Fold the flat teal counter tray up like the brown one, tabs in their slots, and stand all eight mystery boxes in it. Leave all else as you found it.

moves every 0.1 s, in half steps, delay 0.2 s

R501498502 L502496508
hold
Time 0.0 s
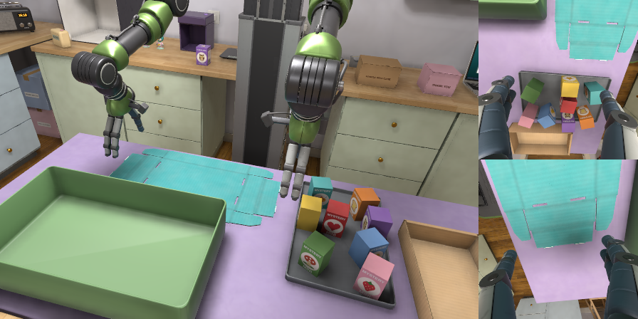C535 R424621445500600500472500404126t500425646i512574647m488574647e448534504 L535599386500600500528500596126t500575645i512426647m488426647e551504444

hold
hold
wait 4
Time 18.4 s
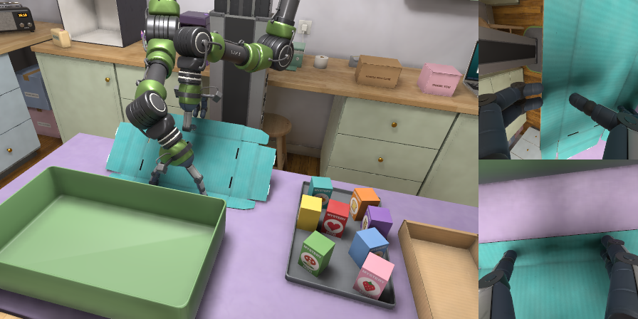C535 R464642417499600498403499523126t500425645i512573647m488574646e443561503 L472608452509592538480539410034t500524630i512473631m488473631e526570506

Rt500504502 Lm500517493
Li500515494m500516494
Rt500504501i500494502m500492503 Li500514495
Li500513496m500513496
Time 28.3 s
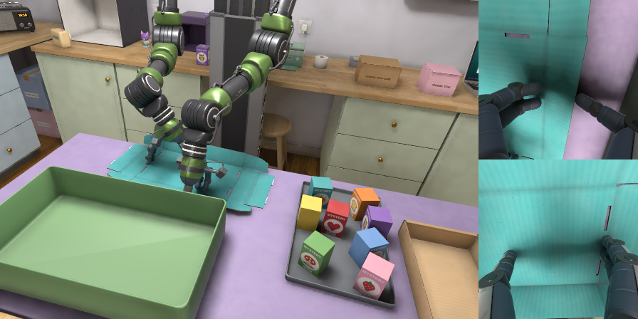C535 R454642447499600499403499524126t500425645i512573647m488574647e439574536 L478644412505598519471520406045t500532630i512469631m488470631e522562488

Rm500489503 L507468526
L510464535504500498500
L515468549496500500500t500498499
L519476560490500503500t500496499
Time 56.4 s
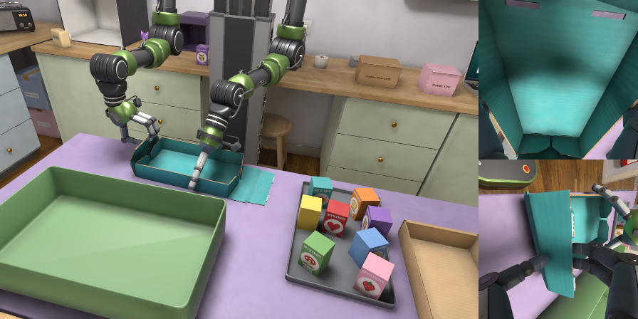C535 R438628452563576482573435480029t500478627i512524630m488524631e437574541 L480641439481598506474501403126t500602628i512398628m488398629e543575523

Rt500499501
hold
Rt500499501 Lt500497502m500503502
Lm500504502
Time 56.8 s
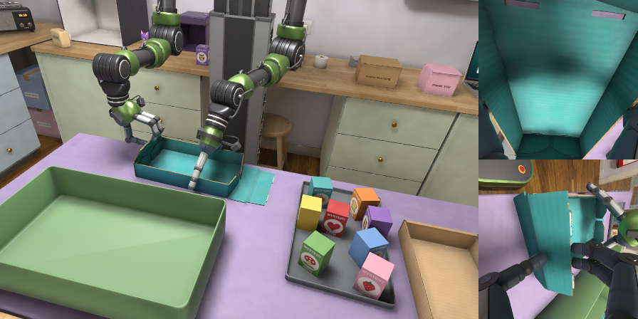C535 R440627451564575482572433480031t500476629i512525630m488525631e437574541 L480641439481598506474501403126t500602628i512398628m488395627e543575523

Rt500499501 Lm500504502
Lt500498502
Rt500498501
Lt500498502
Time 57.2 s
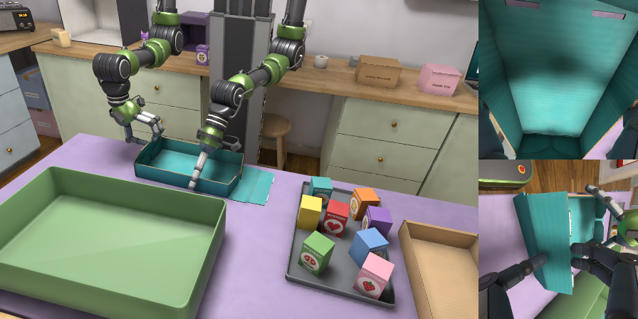C535 R440627451564575482572433480032t500476629i512525630m488525631e437574541 L480641439481598506474501403126t500602628i512398628m488400630e543575523

R498504501 Li500510508m500498499
R478502514501500502500 Lm500498498
R453502530502500504500t500498501 Lt500495504m500498498
R428500548502500508500 Lm500499499
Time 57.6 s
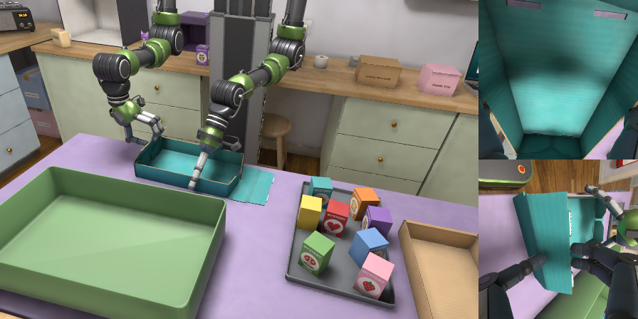C535 R440627451564575482572433480033t500475630i512525630m488525631e437574541 L480641440481598506474501403126t500604625i512397628m488399629e543575523

R412500559503500510500t500499500 Lt500495504m500498498
R403500569503500514500
R400504571504500516500t500501499 Lm500498498
R406518562507500517500 Lt500496503
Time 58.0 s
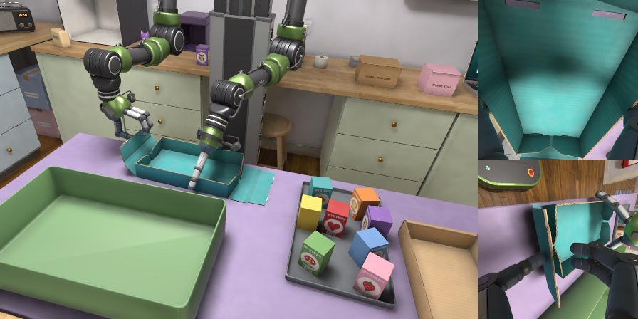C535 R427627460560578483575437479034t500473630i512525630m488525631e437575546 L480641439481598506474501403126t500603627i512397627m488399629e543575523

R421536548507500517500 Li500512509
R447554529506500515500 Lm500497498
R475562513504500516500
R511548499 Lm500498498
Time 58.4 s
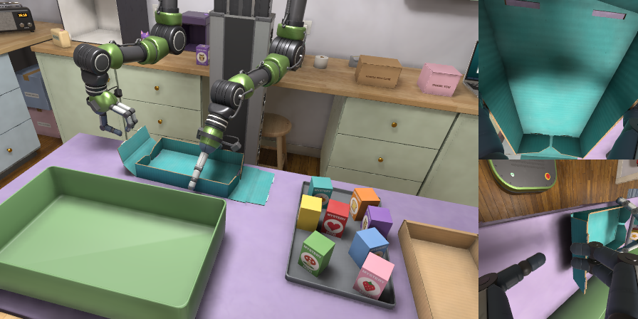C535 R413631469553583485580444477033t500474629i512525630m488525631e437575549 L480641439481598506474501403126t500602627i512397628m488397628e543575523

R539526488503500510500 Lt500497502
R557496483 Li500513510m500501501
R566472480 Lt500498502m500501500
R573460479498500501500
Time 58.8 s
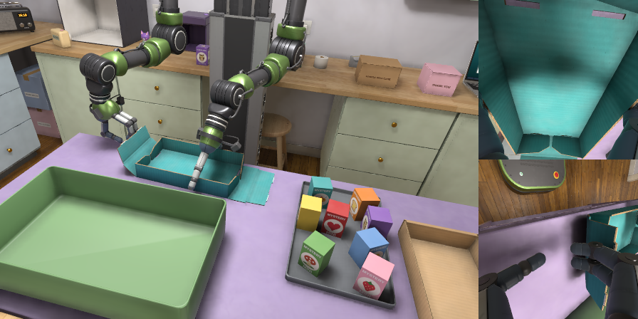C535 R416637468549586486583450477033t500474629i512525630m488525631e438575550 L480641439481598506474501403126t500602628i512397627m488397628e543575523

R576460477
R578470476496500500500 Lm500499499
R578482476492500502500 Li500513510m500498498
R574498478491500505500
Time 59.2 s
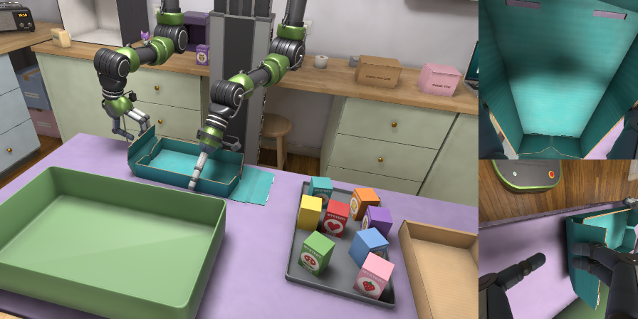C535 R427631465548587486584450477033t500474629i512524630m488524631e439575551 L480641440481598506474501404126t500604626i512397628m488399630e543575523

R568512479490500510500 Li500514510m500498498
R552520483492500514500 Lt500495504
R538524486495500516500i500501501 Lm500497498
R523524492499502519500 Lm500497497
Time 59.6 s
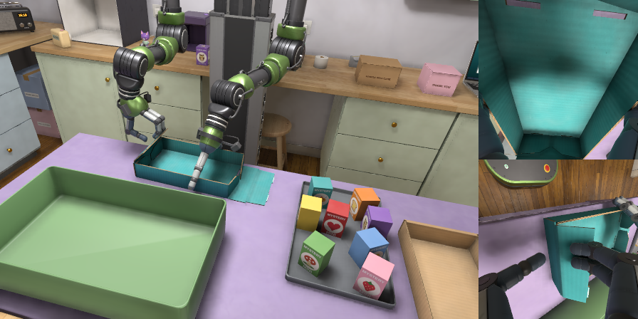C535 R439631461543588481586453480032t500474629i512523629m488524630e440575553 L480641440481598506474501403126t500604626i512398629m488399629e543575523

R515524494502502520500 Lt500495504
R509522495502502520500i500505503 Li500512509m500499499
R505518497503502519500i500505504
R502516499503502519500i500505504
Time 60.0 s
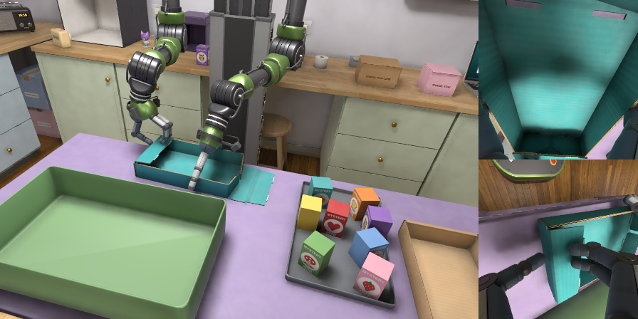C535 R442634460534592480590462479032t500474629i512522628m488524630e440575553 L480641439481598506474501403126t500603627i512398629m488398629e543575523

R500514500504502520500i500504504
R500514500505504522500
R499514498505504527500
R499512498508504532500i500500501 Lm500500499
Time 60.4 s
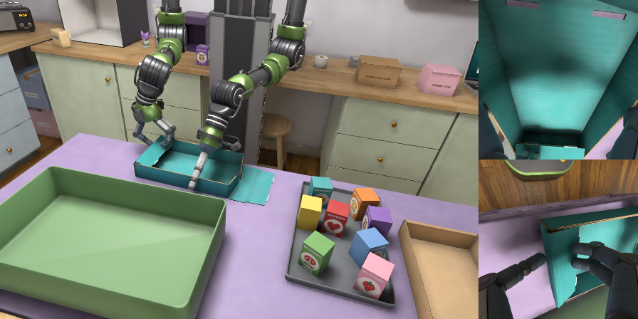C535 R442636461524595481593472477034t500474629i512527632m488524630e440575552 L480641439481598506474501403126t500603627i512398628m488397628e543575523

R499512498509504538500i500499500 Lt500496503
R501512497510506540500i500498500 Lm500499499
R502512499511506542500i500498499
R502510499510506540500i500497499
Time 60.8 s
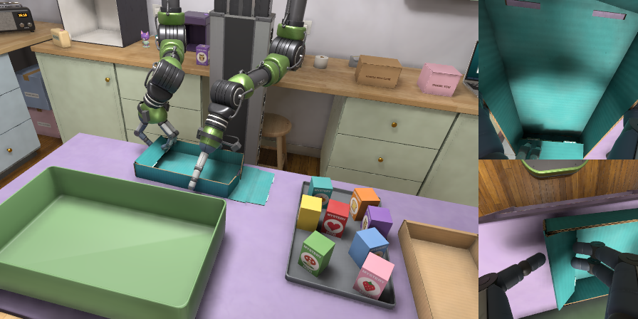C535 R441638460505599485596491474034t500474629i512527632m488524630e441575548 L480641439481598506474501403126t500603627i512398628m488399629e543575523

R500510500509504538500
R499512498503504530500 Lt500497503
R499514498495502521500i500499500
R499514498492502514500 Lt500497503
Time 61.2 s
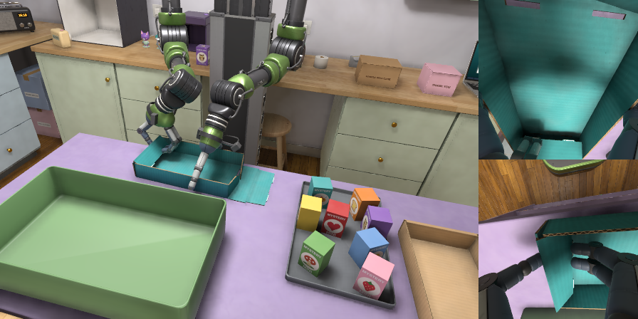C535 R441639461484598489595512471033t500474629i512524630m488524630e443575543 L480641439481598506474501403126t500603627i512397628m488397628e543575523

R499514498489502508500i500501501
R499514498488502507500 Lt500494505
R499512498488500507500
R497510499491500505500 Lm500500499
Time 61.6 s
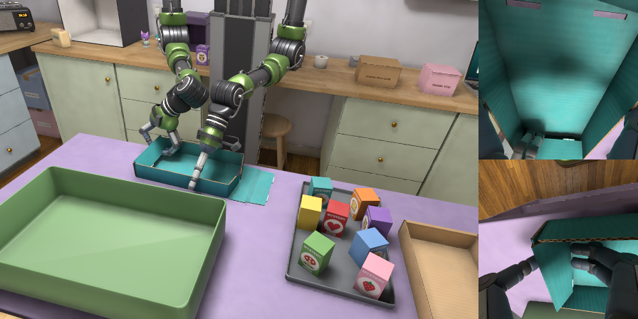C535 R441641460478596484594516470033t500474629i512524630m488524630e443575544 L480641440481598506474501403126t500605625i512398628m488397628e543575523

Lt500494505
Lm500499499
hold
hold
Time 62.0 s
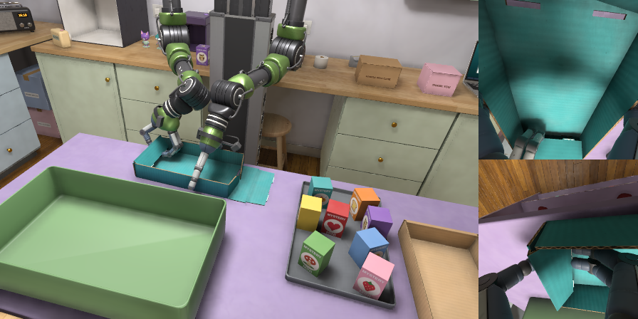C535 R441642460476595480594517469034t500474629i512525631m488525630e443575545 L480641439481598506474501403126t500603626i512398628m488399630e543575523

R496504502492500502500t500505500
R493508504486500503500
R490508503488498502500t500505500
R490506503492498498500t500505500i500499499
R489502501494498494500t500505500
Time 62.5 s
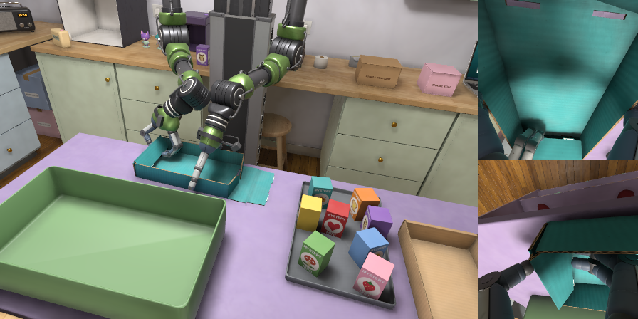C535 R440643460475594476593516468030t500478629i512526631m488525630e442575546 L480641439481598506474501403126t500603626i512398628m488398628e543575523

R489500504495498491500t500505500
R489496501496496489500t500505500i500499499m500499500
R489494501496496489500t500505500m500499500
R492494502497494486500t500505500i500498499
